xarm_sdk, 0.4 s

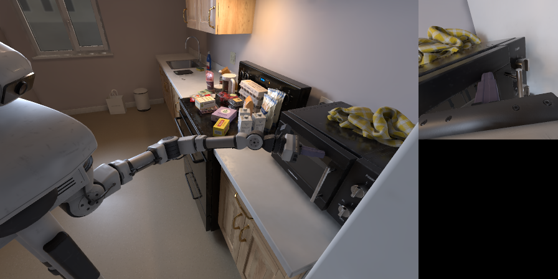R 693 -633 175, 7 -100 -1, -100 -7 0, 0. Camera 71 -498 577, 75 35 -56, 43 -90 1
arm.set_servo_cartesian([692.6, -632.7, 175.2, 174.6, -89.5, -80.8])
arm.set_gripper_position(0)

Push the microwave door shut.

arm.set_servo_cartesian([706.7, -647.5, 175.1, 180.4, -89.7, -86.8])
arm.set_gripper_position(3)
